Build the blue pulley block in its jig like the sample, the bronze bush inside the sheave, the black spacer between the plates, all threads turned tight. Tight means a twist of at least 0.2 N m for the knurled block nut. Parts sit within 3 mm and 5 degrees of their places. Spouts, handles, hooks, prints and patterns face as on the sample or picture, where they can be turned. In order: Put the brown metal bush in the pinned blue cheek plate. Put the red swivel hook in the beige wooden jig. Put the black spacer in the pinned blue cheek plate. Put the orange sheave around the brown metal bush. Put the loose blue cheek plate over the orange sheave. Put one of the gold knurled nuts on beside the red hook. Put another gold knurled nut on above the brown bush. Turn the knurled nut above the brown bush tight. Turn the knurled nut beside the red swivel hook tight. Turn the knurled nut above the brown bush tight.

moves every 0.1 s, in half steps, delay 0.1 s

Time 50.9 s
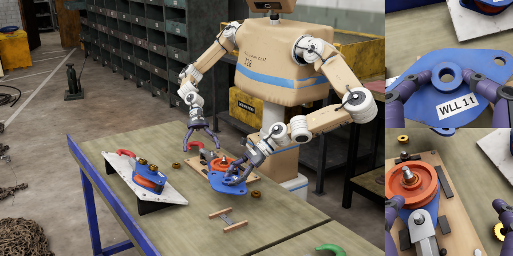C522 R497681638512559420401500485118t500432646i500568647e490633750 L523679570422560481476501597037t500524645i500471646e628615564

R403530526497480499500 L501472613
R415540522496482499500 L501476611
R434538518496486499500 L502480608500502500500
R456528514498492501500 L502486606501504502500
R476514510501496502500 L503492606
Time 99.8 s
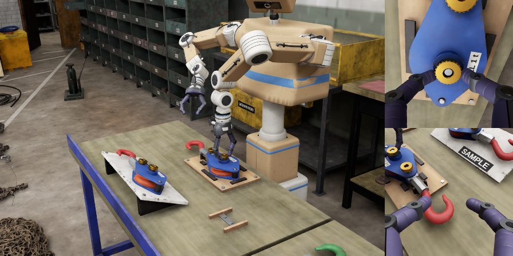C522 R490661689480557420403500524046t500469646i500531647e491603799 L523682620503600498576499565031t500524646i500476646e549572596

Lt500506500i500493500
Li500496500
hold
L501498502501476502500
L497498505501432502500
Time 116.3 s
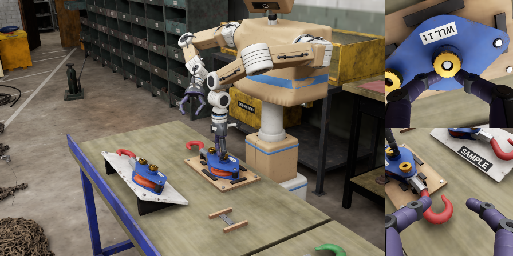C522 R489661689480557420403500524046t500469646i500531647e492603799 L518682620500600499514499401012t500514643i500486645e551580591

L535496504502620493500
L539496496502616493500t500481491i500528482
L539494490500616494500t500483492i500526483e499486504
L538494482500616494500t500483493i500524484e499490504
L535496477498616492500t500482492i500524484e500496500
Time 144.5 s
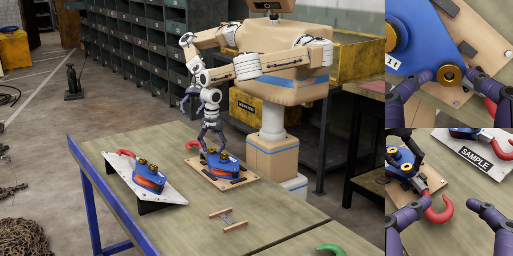C522 R490661689480557420403500524046t500469646i500531647e491603799 L511684640500600500404500527043t500530646i500470647e544590605

L502498499500382500500e497502505
L504498499500378500500e499500503
L504496499500376500500e499500503
L504496499500378500500e501496502
L503498501502382499500e501498502
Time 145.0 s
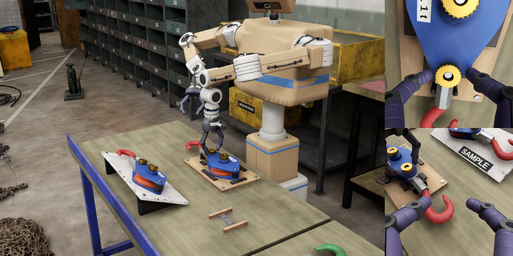C522 R490661689480557420403500524046t500469646i500531647e491604799 L511684640500600500423500437043t500530646i500470647e544591605

L503498501502380499500e499504503
L504498499500380500500e499502503
L504498499500378500500e499502503
L504496499500382500500e499498503
L504496499502380499500e497498503
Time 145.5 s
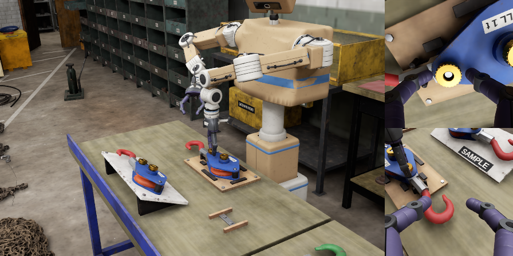C522 R490661689480557420403500524046t500469646i500531647e491604799 L511684640500600500527500404043t500530646i500470647e544591605

L502498499500378500500e499500504
L502498499500380500500e499500504
L504498499500378500500
L504496499502380499500e501516497
L504498499502410499500
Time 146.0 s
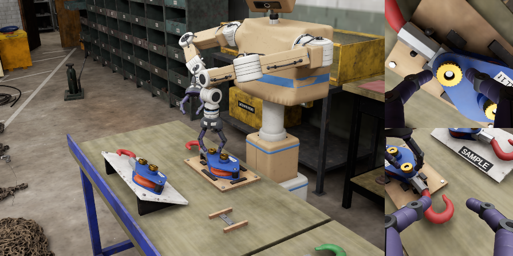C522 R490661689480557420403500524046t500469646i500531647e491603799 L511684640500600500597500476043t500530646i500470647e544591605

L504498499500456500500
L504498499
hold
Lt500497500i500503500
Lt500494500i500506500
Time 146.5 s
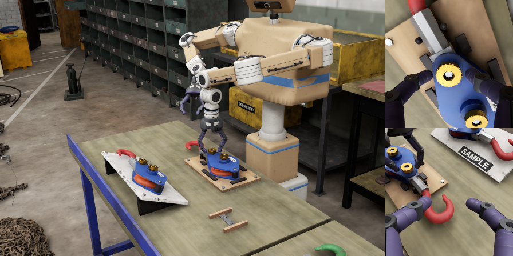C522 R490661689480557420403500524046t500469646i500531647e491603799 L511684640500600500600500506043t500530646i500471647e544593605

L502498499
Lt500494500i500506500
Lt500494500i500506500
Lt500499500i500506500
Lt500495498i500507498
Lt500489496i500515494
Lt500483494i500521491
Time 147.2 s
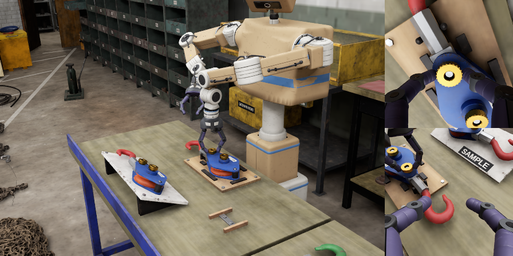C522 R490661689480557420403500524046t500469646i500531647e491603799 L511684640500600500600500505030t500524647i500478647e544593605

L504498499500530500500
L504498499501574502500i500521492
L504498499501602502500
L504498499500610500500e495474510
L504498499500612500500
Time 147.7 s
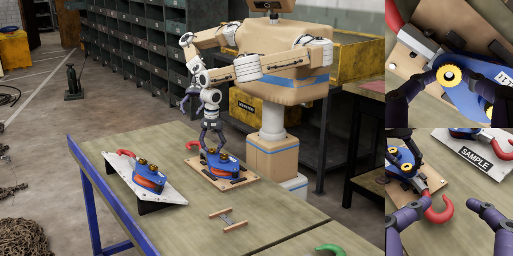C522 R490661689480557420403500524046t500469646i500531647e491603799 L511685640500600501589501455028t500523646i500478647e544591605

L504498499500612500500
L504498499500612500500
L504498499501614502500e494468514
L504498499501614502500
L504498499498612501500
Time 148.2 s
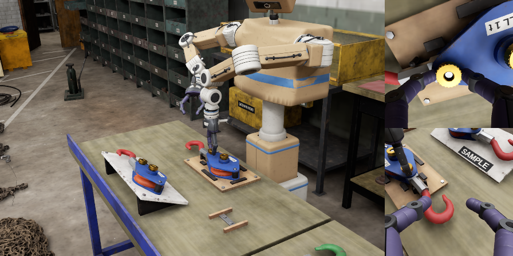C522 R490661689480557420403500524046t500469646i500531647e491603799 L511685640500600501511501401028t500522646i500478647e543585608

L504498499498610501500e496486514
L504498499500610500500
L504498499500610500500e499498503
L504498499501612502500e501506496
L503498497501610502500
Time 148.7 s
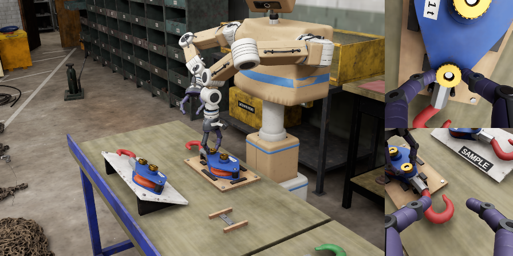C522 R490661689480557420403500524046t500469646i500531647e491603799 L511685641500600500423500436028t500522646i500478647e542580610

L503498497500610500500e499500503
L504498499498612501500e499506503
L501498497500614500500
L503498497500614500500e499500503
L501496497501614502500e500504500
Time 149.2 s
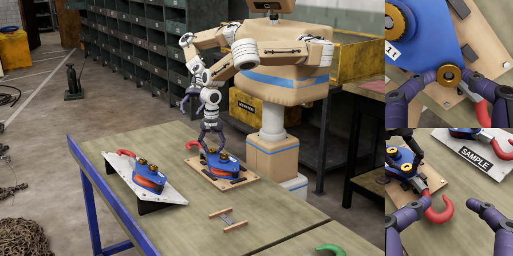C522 R490661689480557420403500524046t500469646i500531647e491604799 L511685640501600501404500528028t500522646i500478647e542580610

L501498497501612502500e499502498
L501498497501612502500e499502504
L501498497499610503500e499502498
L502498499499614503500e499500503
L501498497500612500500e499502503
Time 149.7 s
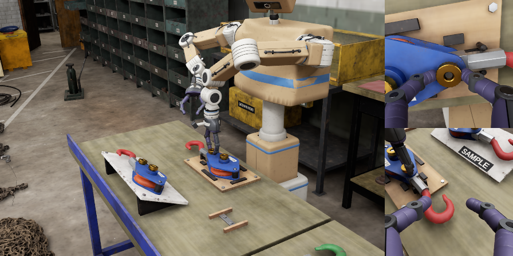C522 R490661689480557420403500524046t500469646i500531647e491604799 L511685640500600500470500596028t500522646i500478647e542580610

L501498497500610500500e499504498
L502498499500612500500
L502496499501610502500e498492513
L502496499501582502500
L502498499501538502500
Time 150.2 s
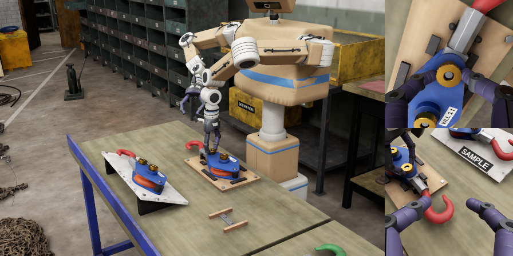C522 R490661689480557420403500524046t500469646i500531647e491604799 L511685640500600500562500579028t500523646i500478646e542579611

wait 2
L502496499500500500500t500490497i500515495
Lt500498499i500504499
Lt500501500i500499500
Lt500503500i500496500
Lt500506500i500493500
Lt500506500i500493500
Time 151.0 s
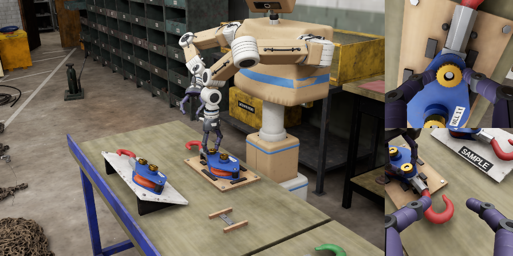C522 R490661689480557420403500524046t500469646i500531647e491603799 L511685640500600500568500573034t500526646i500476647e542578611

L504498499t500504500i500496500
Lt500501500
L504498499500486500500
L504498499500444500500
L502498499500402500500
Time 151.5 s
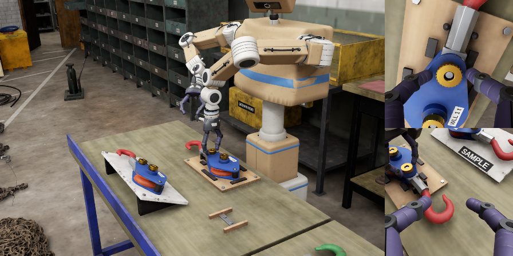C522 R490661689480557420403500524046t500469646i500531647e491604799 L511685640500600500563500578044t500531646i500470647e542579611

L504498499500382500500
L504498499500378500500
L504498501500378500500
L504498499500378500500
L502498499500378500500
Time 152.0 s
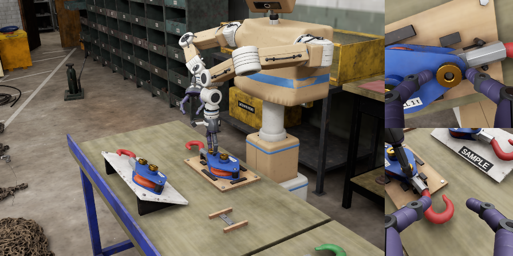C522 R490661689480557420403500524046t500469646i500531647e491604799 L511685640500600500466500594044t500531646i500470647e543585607

L502498499500378500500
L504498499500380500500
L504498499500380500500e502508499
L504498501500378500500
L503496501500380500500e501502502
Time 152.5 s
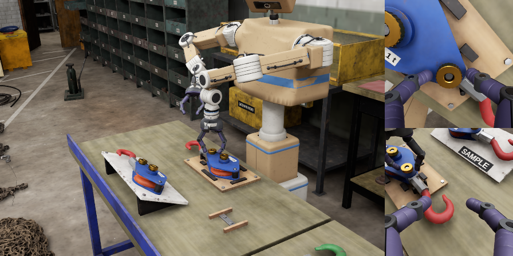C522 R490661689480557420403500524046t500469646i500531647e491603799 L511685640500600500401500515043t500531646i500470647e544592605

L504498499500380500500e501494502
L504498499500380500500
L502496499500376500500e501502502
L504498499502378499500e497500503
L504496499500378500500e501494502
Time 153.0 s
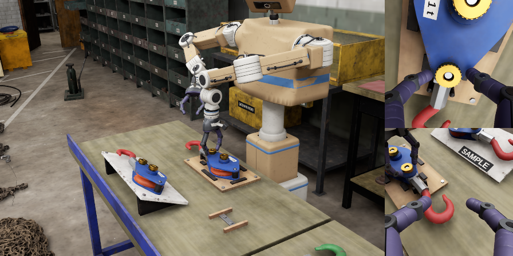C522 R490661689480557420403500524046t500469646i500531647e491604799 L511685640500600500439500421043t500531646i500470647e544592605

L504496499500378500500e497494505
L503498501500378500500e499502504
L502498499502378499500e497506503
L504498499502378499500e497498503
L504498499500378500500
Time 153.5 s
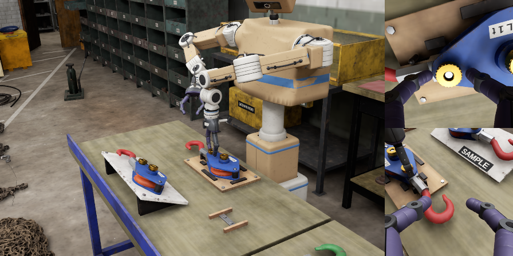C522 R490661689480557420403500524046t500469646i500531647e491604799 L511685640500600500539500408043t500531646i500470647e544592605

L502498499500378500500e502512499
L504498499500378500500e499510503
L504498499500376500500
L504496501500394500500
L504498499500434500500
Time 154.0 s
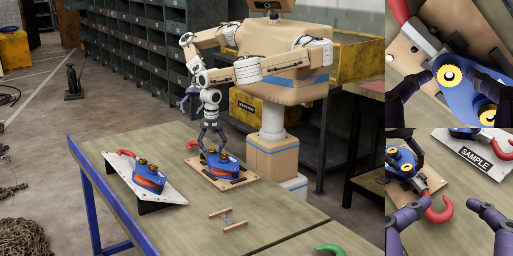C522 R490661689480557420403500524046t500469646i500531647e491603799 L511685640500600500599500490043t500531646i500470647e544593605

hold
hold
Lt500497500i500503500
Lt500495500i500505500e499492503
L502496499t500495500i500505500
Lt500495500i500505500
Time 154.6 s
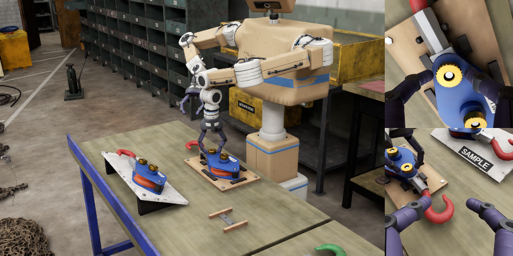C522 R490661689480557420403500524046t500469646i500531647e491603799 L511685640500600500600500509039t500528646i500473647e545595605

L504496499t500494500i500505500
Lt500499500i500505500
Lt500498499i500502499
Lt500492497i500510496
Lt500486495i500518493
Lt500484494i500521492
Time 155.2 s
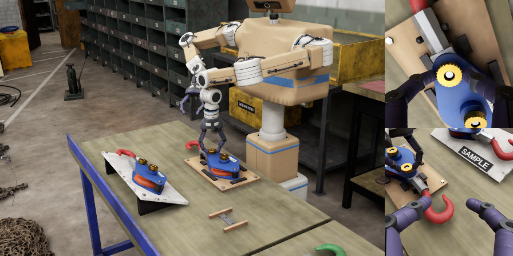C522 R490661689480557420403500524046t500469646i500531647e491603799 L511685640500600500600500508030t500524646i500477646e545594605

hold
L502496499500530500500t500485495e497482505
L502496499500574500500
L502496499501604502500e494464508
L504496499501612502500
L504496499500614500500
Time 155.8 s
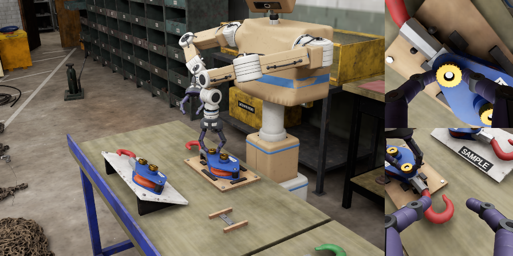C522 R490661689480557420403500524046t500469646i500531647e491603799 L511685640500600500595500467028t500523646i500478646e544590606

L504496499500612500500
L502496499500610500500
L504496499500610500500
L502496499500612500500
L504496499500612500500
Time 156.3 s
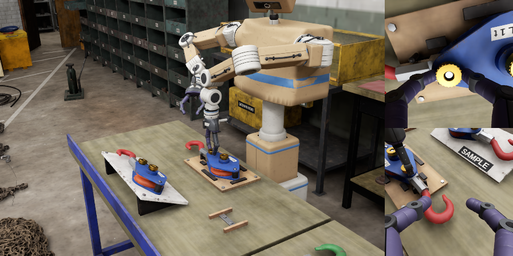C522 R490661689480557420403500524046t500469646i500531647e491604799 L511685640500600500524500403028t500523646i500478646e543584608

L504496499501612502500
L504496499501612502500e499488509
L502496499501612502500e499498504
L501496497498612501500e498500501
L501496497498612501500e498500501
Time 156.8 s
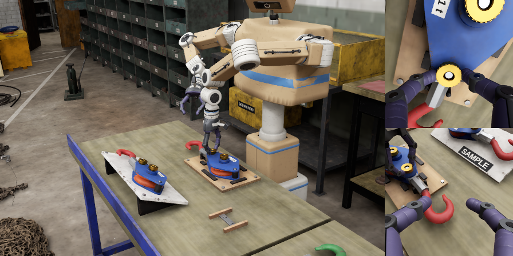C522 R490661689480557420403500524046t500469646i500531647e491604799 L511685641500600501432501426028t500523646i500478646e542580610

L502496499500612500500e499502503
L504496499500614500500e499502498
L504496499501612502500e501504502
L504498499501612502500e499498504
L504496499501612502500e500498500
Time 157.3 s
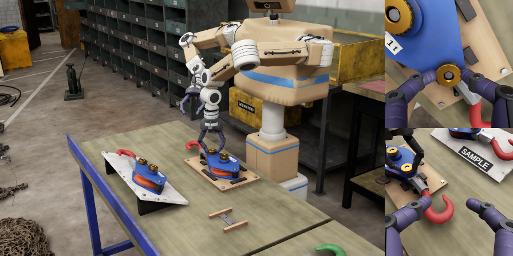C522 R490661689480557420403500524046t500469646i500531647e491604799 L511685641500600500401500516028t500522646i500478646e542581610

L502496499501612502500e500504500
L501496497500614500500e499500503
L501496497500612500500e499502503
L502496499499610503500e499502498
L502496499501612502500
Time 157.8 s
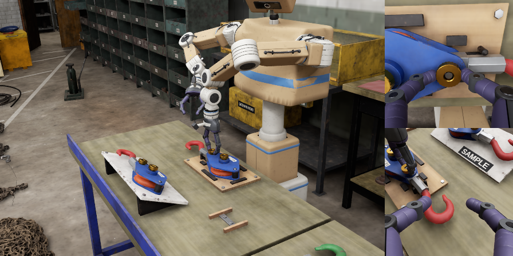C522 R490661689480557420403500524046t500469646i500531647e491603799 L511685640501600501450500587028t500522646i500478646e542581610

L502496499501614502500e499496504
L502496499500614500500
L502496499501612502500e499496504
L502496499501580502500
L502496499500538500500
